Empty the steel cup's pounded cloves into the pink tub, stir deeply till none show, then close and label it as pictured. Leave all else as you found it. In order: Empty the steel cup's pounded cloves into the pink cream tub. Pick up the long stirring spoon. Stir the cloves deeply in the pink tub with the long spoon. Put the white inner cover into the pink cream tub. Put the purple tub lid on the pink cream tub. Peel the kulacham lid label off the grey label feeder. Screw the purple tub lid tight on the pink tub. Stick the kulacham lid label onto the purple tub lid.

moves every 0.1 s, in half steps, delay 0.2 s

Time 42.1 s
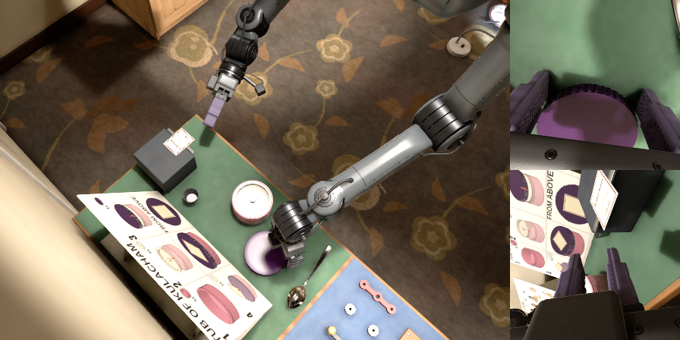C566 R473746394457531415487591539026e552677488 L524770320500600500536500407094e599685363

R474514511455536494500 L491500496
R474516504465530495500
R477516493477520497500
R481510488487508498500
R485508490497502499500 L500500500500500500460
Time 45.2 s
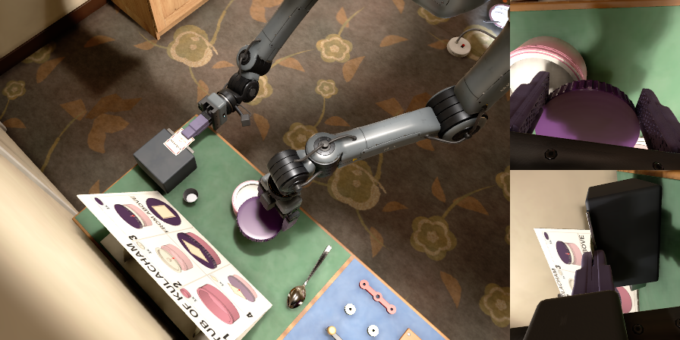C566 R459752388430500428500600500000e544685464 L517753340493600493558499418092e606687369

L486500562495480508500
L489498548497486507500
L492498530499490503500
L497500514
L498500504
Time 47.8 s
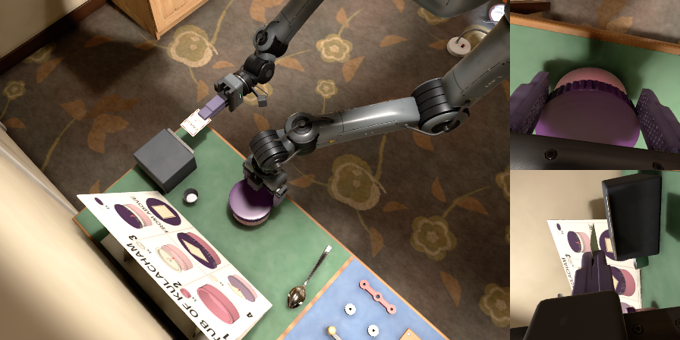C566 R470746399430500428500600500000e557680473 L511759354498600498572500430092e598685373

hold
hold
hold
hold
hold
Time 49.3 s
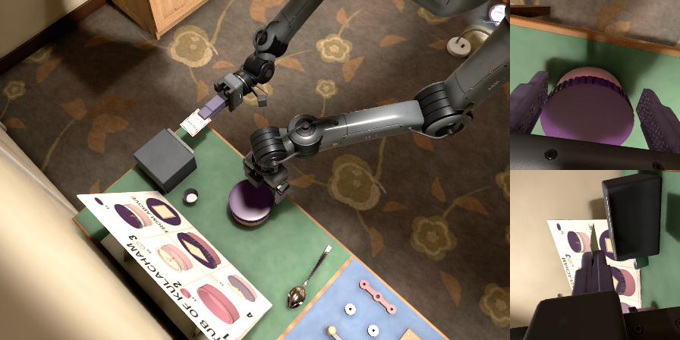C566 R470746399430500428500600500000e557680473 L511755355500600499573499431094e600686370

Le498498485
Le494498482
Le493498484
Le488496484
Le487496482
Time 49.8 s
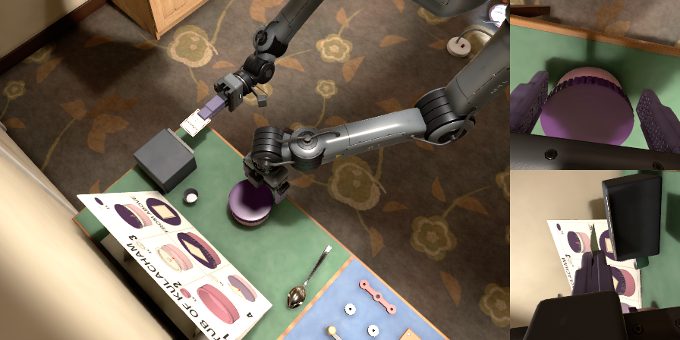C566 R470746399430500428500600500000e557680473 L511755355500600499572499431094e599686367

L499496498502488499482e488496488
L496492493502456499500
L489490490500426500500
L487492489500406500500
L486496488500398500500
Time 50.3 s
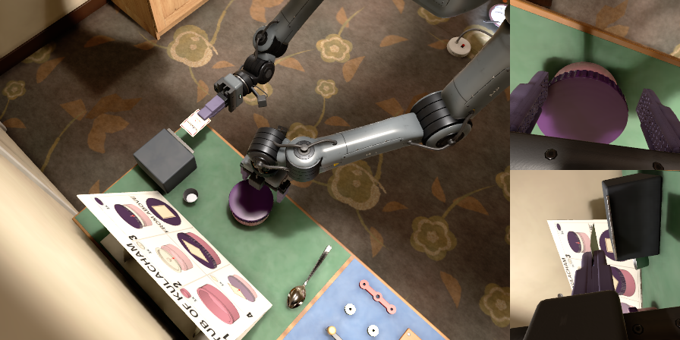C566 R469746399430500428500600500000e557680473 L511754354500600500586499449093e597685364

L486498485500396500500
L487500487498398501500
L487500487498398501500
L487502487498396501500
L486502488500396500500
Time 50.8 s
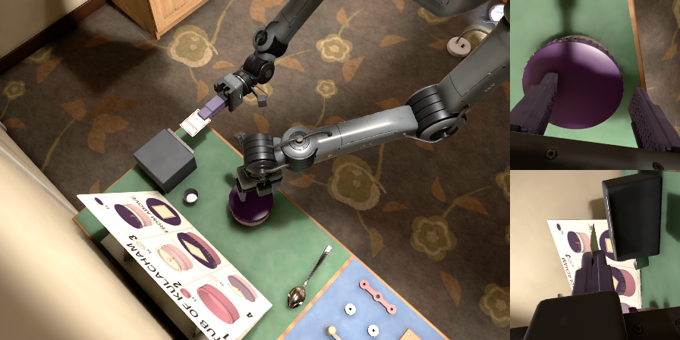C566 R469746399430500428500600500000e557680473 L507753350501600500590499543076e595685368

L487504489500398500500e480496505
L488506488500400500500
L491508489500414500500
L494512494497446499500
L497516499497476499500
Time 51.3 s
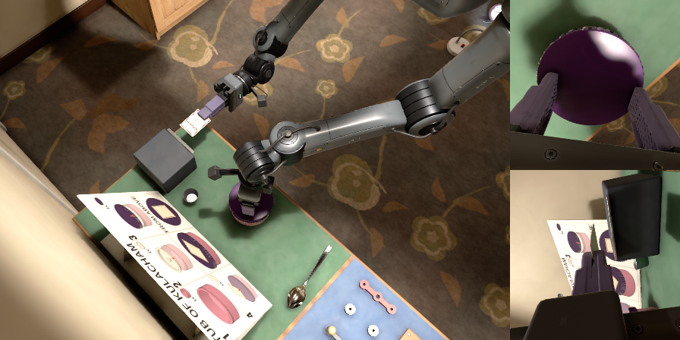C566 R470746399430500428500600500000e557680473 L504754347500600501516499599076e589683370

L500514500e502500496
L502512499500518500500e508502490
L503514498500566500500
L504514500500604500500
L504514500500618500500
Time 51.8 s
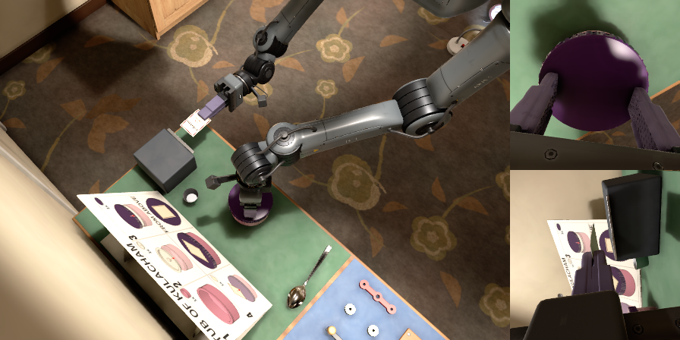C566 R470746399430500428500600500000e557680473 L503756346500600500509500600076e588683370

L504514500500620500500
L505514501500620500500
L504514502499620498500
L504514502499620498500e494494462
L504514502500622500500
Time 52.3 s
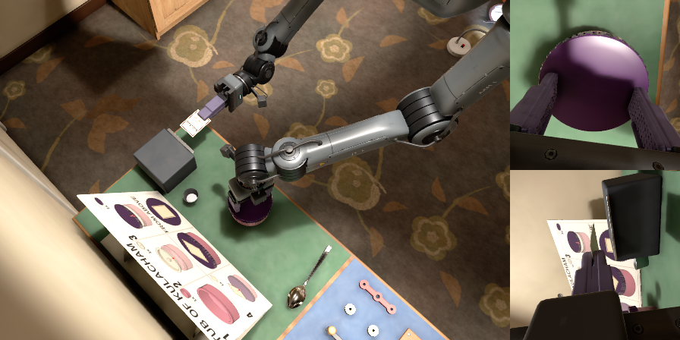C566 R469746399430500428500600500000e557680473 L503756346500600500592500539076e589683365

L508514502500620500500
L507514503500620500500
L507514503499620498500
L507514503499622498500e477478446
L508514502500622500500e477474442
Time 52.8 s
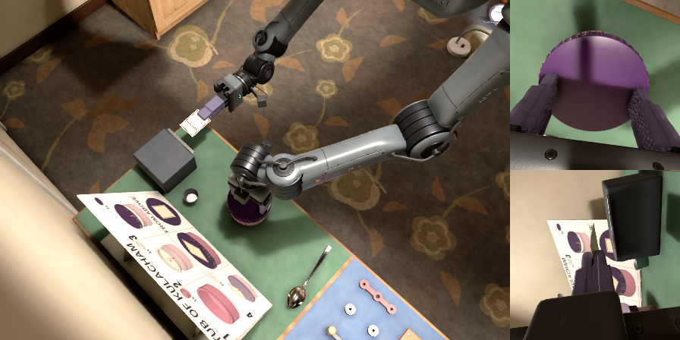C566 R469746399430500428500600500000e557680473 L502756346500600500576500435076e586681356

L509514504500620500500
L509514504499620498500
L511514503499620498500
L511514503499620498500
L511514503499622498500
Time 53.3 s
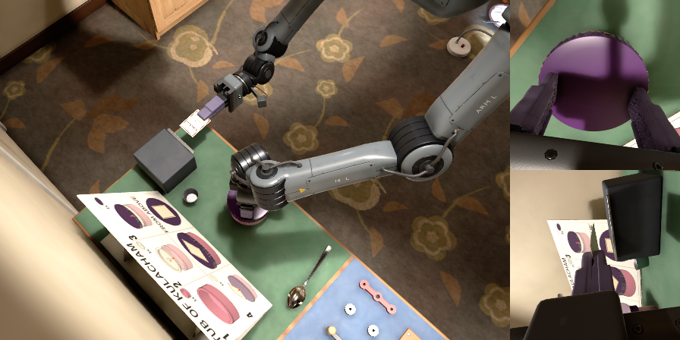C566 R469746399430500428500600500000e557680473 L502756346499600500475500403076e579674343

L511514503499622498500
L513514502499620498500
L513514502500620500500
L513514502500620500500
L513514502498620501500
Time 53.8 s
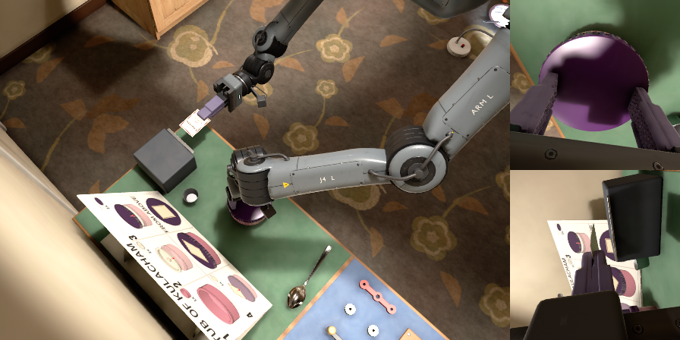C566 R469745399430500428500600500000e557680473 L502756346500600501402500480076e573665333

L513514499498620501500
L513514499500620500500
L511510498500602500500
L511498498500556500500
L509490499500518500500
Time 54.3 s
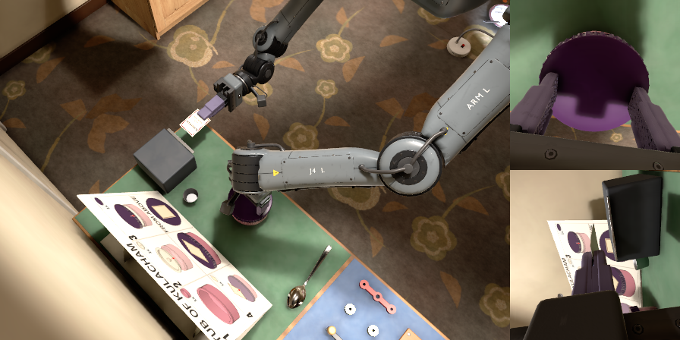C566 R469746399430500428500600500000e557680473 L502757347500600500437500578075e567657327

hold
hold
hold
hold
hold
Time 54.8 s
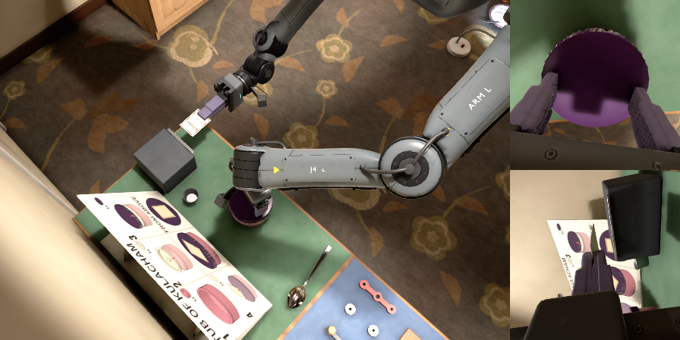C566 R469745399430500428500600500000e557680473 L503755346500600500449500586076e567655325

hold
hold
hold
hold
hold
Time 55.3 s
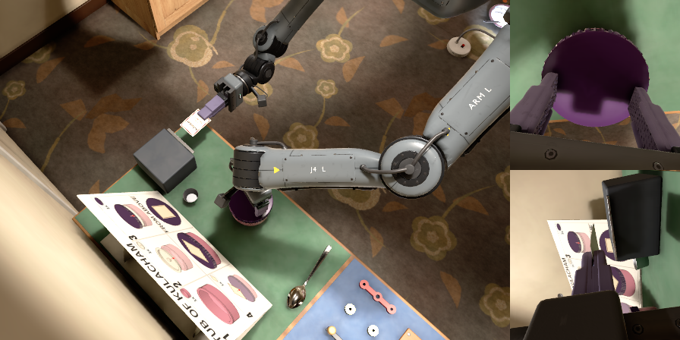C566 R469746399430500428500600500000e557680473 L503755346500600500450500586076e567655325

hold
L500500500500492500500
L497500499500452500500
L497500499500408500500
L498500501500388500500
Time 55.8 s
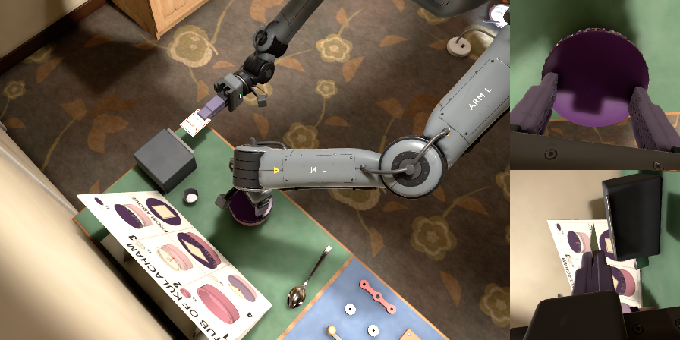C566 R469746399430500428500600500000e557680473 L503755346500600500443500582076e567655325

L500502500500384500500
L500502500500382500500
L500502500500382500500
L500502500500384500500
L500500500500386500500
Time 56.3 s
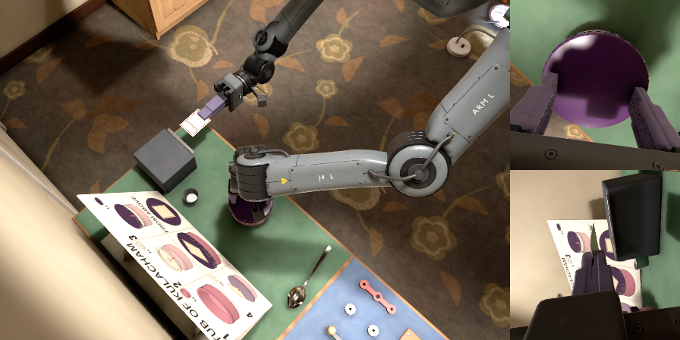C566 R469746399430500428500600500000e557680473 L503755346500600500401500490076e572662330

L498500501500384500500
L498500501500384500500
L500502500500384500500
L499502498500384500500
L500502500500384500500
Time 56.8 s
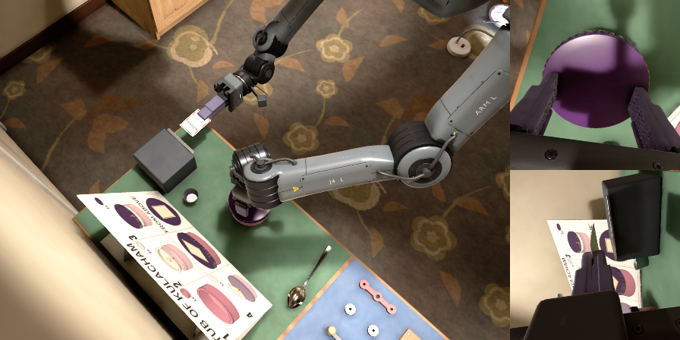C566 R469746399430500428500600500000e557680473 L503755346500600500465500406076e577670338

L500500500500384500500
L500500500500386500500
L500502500498384501500
L500502500498384501500
L500500500500384500500
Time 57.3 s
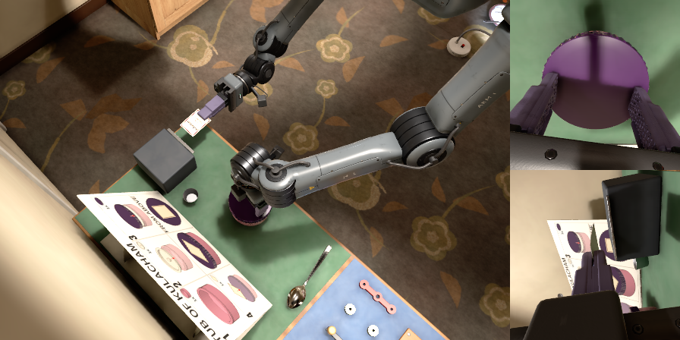C566 R469746399430500428500600500000e557680473 L503756346500600500568500427076e583678350

L500500500500386500500
L498500501498386501500
L498500501498386501500
L498502501498394501500
L500510500500434500500
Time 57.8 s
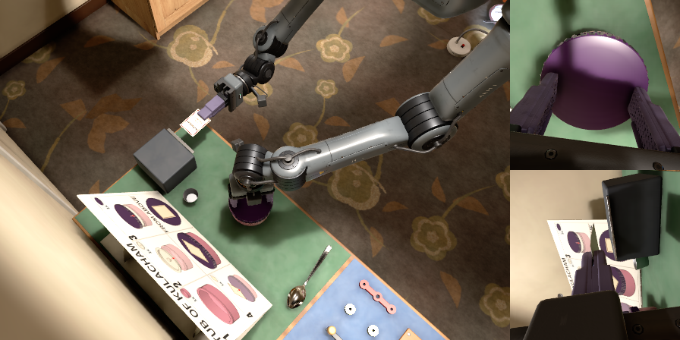C566 R470746399430500428500600500000e557680473 L503756346501600500596499529076e588682361

L499516498498486501500
R500500500 L501514497497546499500e496496477
L504514500499594498500e491492466
L504514500500616500500
L505516501500622500500
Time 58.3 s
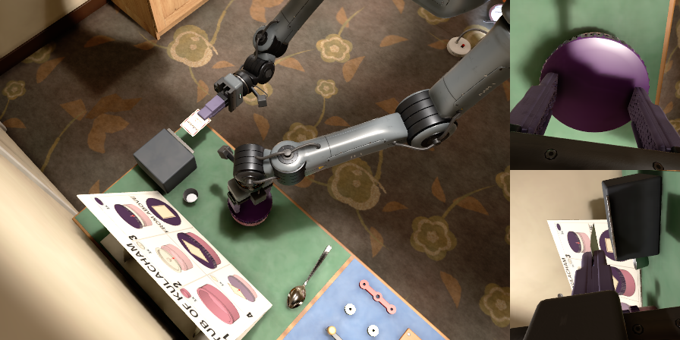C566 R470746399430500428500600500000e557680473 L502757346500600500590500545076e589683363

L503516501500622500500
L503516501500620500500
L504516502500620500500e477478446
L504516502500622500500e474474441
L507516503500622500500e476472444
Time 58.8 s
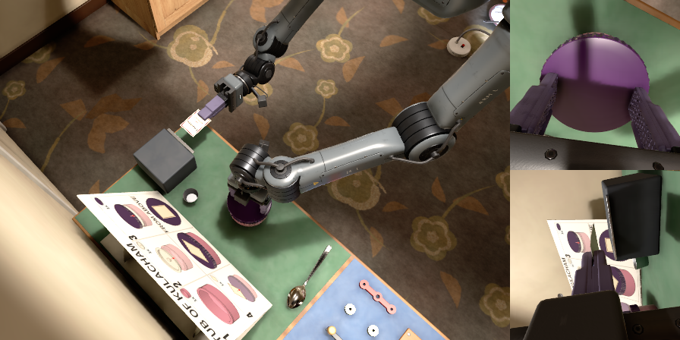C566 R470746399430500428500600500000e557680473 L502757346500600500580500440076e585679354

L507516503499620498500
L507516503499620498500
L509516504500622500500
L511518503500622500500
L512520505499620498500
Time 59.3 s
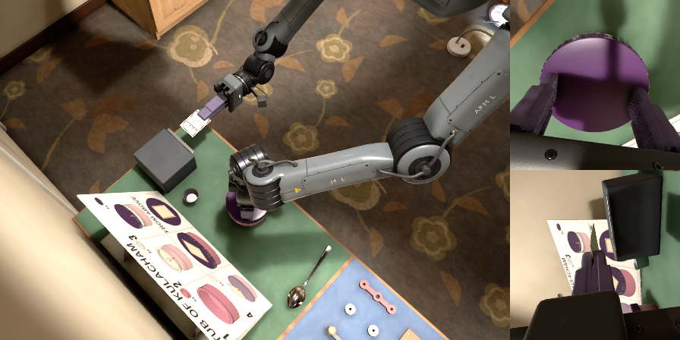C566 R469746399430500428500600500000e557680473 L501757346499600500482500402076e577672340

L512524505499620498500
L512526505499620498500
L514526503500620500500
L515526505500620500500
L515526505500620500500
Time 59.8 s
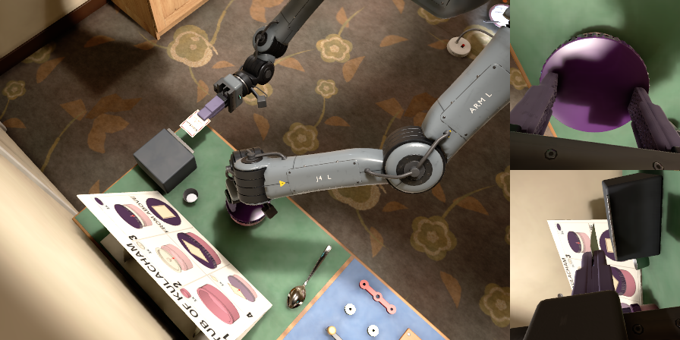C566 R469746399430500428500600500000e557680473 L501757346500600500404500473076e571663332

L515526505500620500500
L516526504500622500500
L516524500500614500500
L515508498500572500500
L514492501
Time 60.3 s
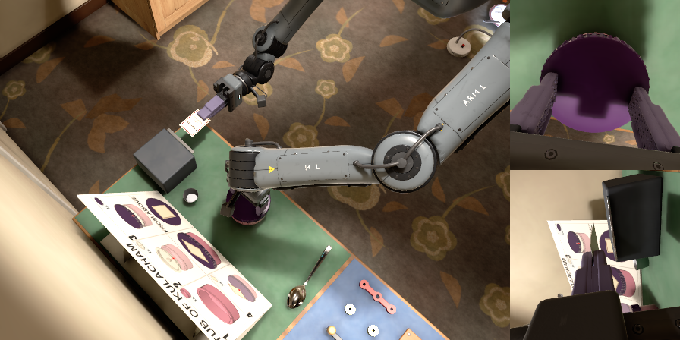C566 R469746399430500428500600500000e557680473 L501757346500600500432500574076e565655328

L509488499
hold
L499498498500502500500
hold
hold
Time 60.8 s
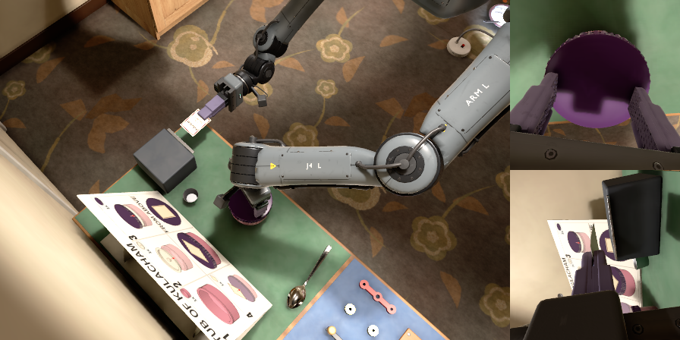C566 R469745399430500428500600500000e557680473 L503756346500600500449500586076e565652325

hold
hold
hold
hold
hold
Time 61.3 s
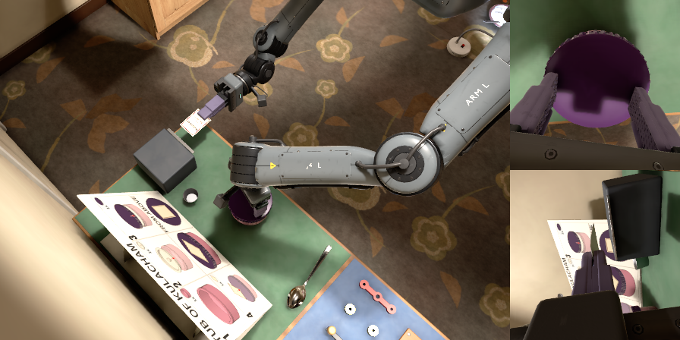C566 R470745399430500428500600500000e557680473 L503756346500600500450500586076e565652325

hold
hold
Re490498522
Re482498541
Re480498540
